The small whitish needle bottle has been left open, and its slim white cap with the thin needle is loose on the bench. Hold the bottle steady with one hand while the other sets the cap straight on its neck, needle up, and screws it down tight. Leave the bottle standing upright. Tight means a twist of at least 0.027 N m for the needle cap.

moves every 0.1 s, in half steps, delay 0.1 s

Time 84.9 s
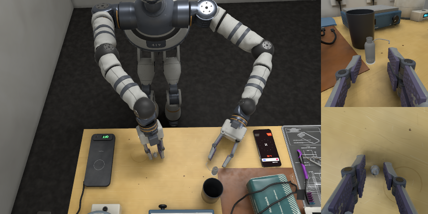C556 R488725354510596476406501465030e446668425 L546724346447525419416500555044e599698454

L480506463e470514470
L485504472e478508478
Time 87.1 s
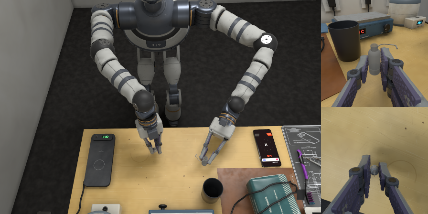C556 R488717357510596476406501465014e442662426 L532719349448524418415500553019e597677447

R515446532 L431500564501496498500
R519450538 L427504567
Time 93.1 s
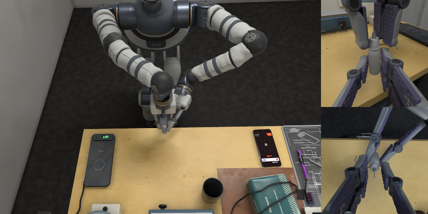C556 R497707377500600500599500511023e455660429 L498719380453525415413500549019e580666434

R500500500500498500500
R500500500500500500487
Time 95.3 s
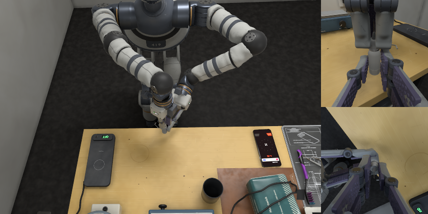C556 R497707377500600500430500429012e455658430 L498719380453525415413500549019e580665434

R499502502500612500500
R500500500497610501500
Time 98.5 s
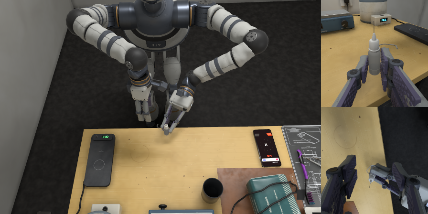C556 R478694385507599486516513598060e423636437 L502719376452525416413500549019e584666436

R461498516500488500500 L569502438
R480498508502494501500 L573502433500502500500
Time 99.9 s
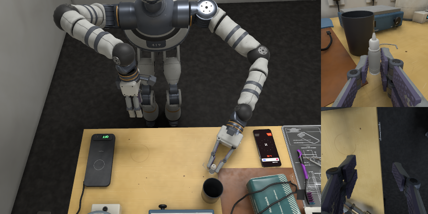C556 R473694387507599486511513599060e417636439 L541725340448526419416500554019e595699449

hold
L501502498
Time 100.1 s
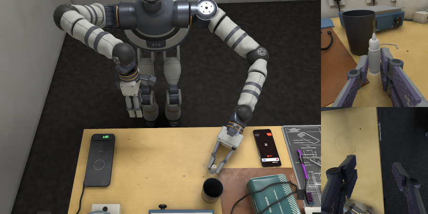C556 R473694387507599486511513599060e417636439 L542725340448525419416500554019e595699449

hold
L500502500
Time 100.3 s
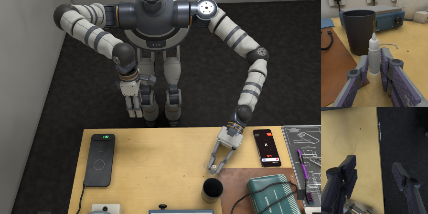C556 R473694387507599486511513599060e417636439 L542725340448525419416500554019e595700449

L500502500500500500527
hold
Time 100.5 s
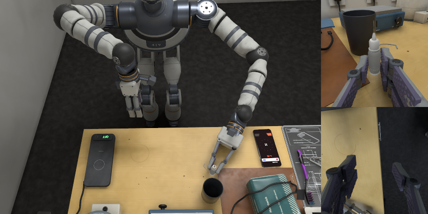C556 R473694387507599486511513599060e417636439 L542725340448525418416500554019e595700449

hold
hold
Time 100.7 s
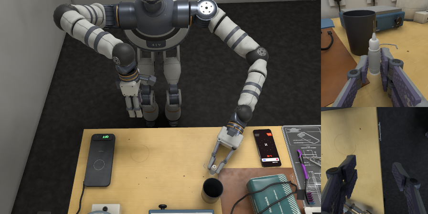C556 R473694387507599486511513599060e417636439 L542725340448525419416500554021e595700449

L500500500
hold
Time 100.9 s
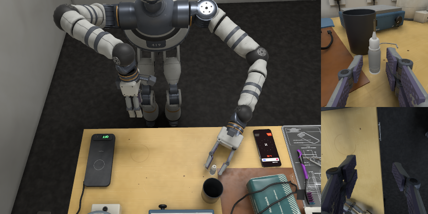C556 R473694387507599486511513599060e417636439 L542725340448525419416500554046e595700449

L503498504
L513496520
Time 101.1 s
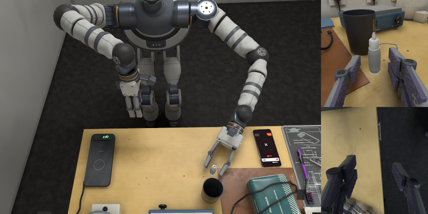C556 R473694387507599486511513599060e417636439 L542725340448525419416500554046e595700449

L527490540
L537474561
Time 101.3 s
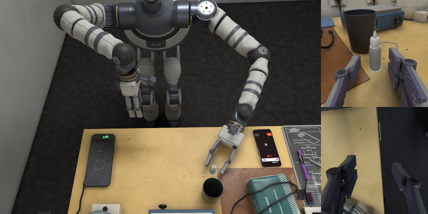C556 R473694387507599486511513599060e417636439 L544724343448525418416500554046e599698452

L543456570
L540444564
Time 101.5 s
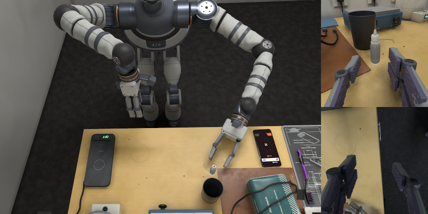C556 R473694387507599486511513599060e417636439 L548722348448525418416500553046e601696455

L530442553
L521452539
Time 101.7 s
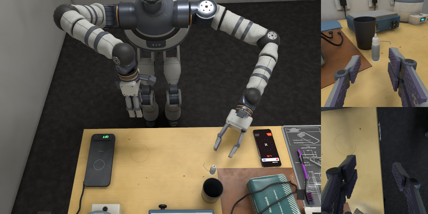C556 R473694387507599486511513599060e417636439 L552715356448525418415500553046e608688464

L515464528
L506480514
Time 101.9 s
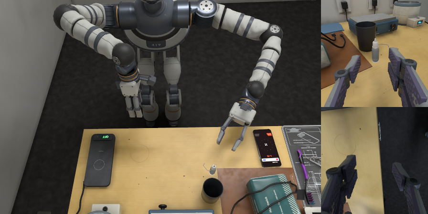C556 R473694387507599486511513599060e417636439 L554711359448525418416500554046e610685467

hold
L497498501500500500500
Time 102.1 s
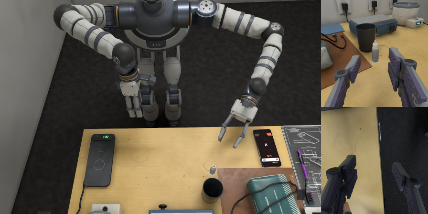C556 R473694387507599486511513599060e417636439 L555710360448526418416500554046e610685468

hold
hold
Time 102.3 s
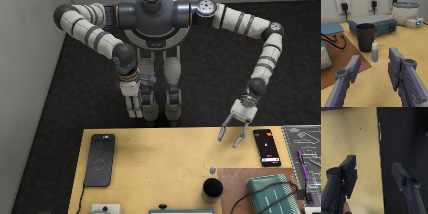C556 R473694387507599486511513599060e417636439 L554710360448525418416500554046e610684468

hold
hold
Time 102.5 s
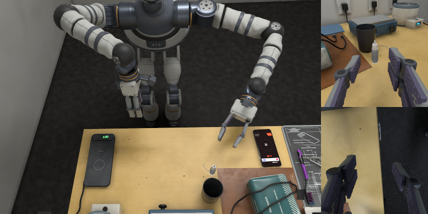C556 R473694387507599486511513599060e417636439 L554710360448525418416500554046e610684468

hold
hold
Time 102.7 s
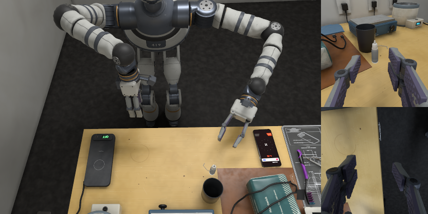C556 R473694387507599486511513599060e417636439 L554710360448525418416500554046e610684468

hold
hold
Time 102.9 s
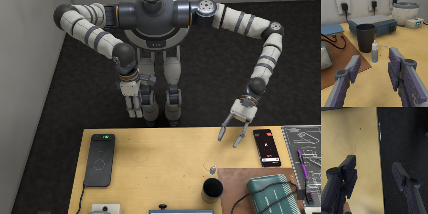C556 R473694387507599486511513599060e417636439 L554710360448525418416500554046e610684468

hold
hold
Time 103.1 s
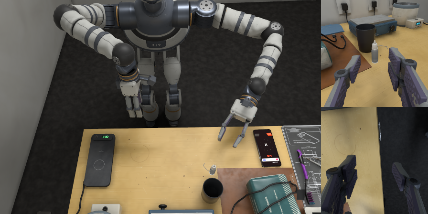C556 R473694387507599486511513599060e417636439 L554710360448525418416500554046e610684468

done
